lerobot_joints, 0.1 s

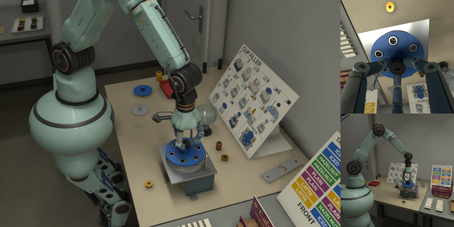R joints 52 28 107 7 41 -106, 290 -378 972, 1 0 -100, 65 76 0, 28, tips 0 -21 146, 20 11 146, -19 11 146. Torso joints 307. Base. Camera 26 -1126 1727, 22 75 -62, 96 -29 -2
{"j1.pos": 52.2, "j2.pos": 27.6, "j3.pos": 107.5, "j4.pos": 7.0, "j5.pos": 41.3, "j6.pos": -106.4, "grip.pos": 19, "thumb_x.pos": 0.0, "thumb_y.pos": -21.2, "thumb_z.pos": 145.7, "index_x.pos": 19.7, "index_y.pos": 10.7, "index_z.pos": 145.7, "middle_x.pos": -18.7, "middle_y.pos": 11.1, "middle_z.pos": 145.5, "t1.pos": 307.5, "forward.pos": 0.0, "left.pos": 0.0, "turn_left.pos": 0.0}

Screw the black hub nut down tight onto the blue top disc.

{"j1.pos": 52.1, "j2.pos": 27.7, "j3.pos": 107.1, "j4.pos": 6.7, "j5.pos": 42.0, "j6.pos": -78.0, "grip.pos": 9, "thumb_x.pos": 0.0, "thumb_y.pos": -9.0, "thumb_z.pos": 140.0, "index_x.pos": 3.3, "index_y.pos": 2.2, "index_z.pos": 137.3, "middle_x.pos": -3.8, "middle_y.pos": 1.2, "middle_z.pos": 137.6, "t1.pos": 307.6, "forward.pos": 0.0, "left.pos": -0.1, "turn_left.pos": 0.0}
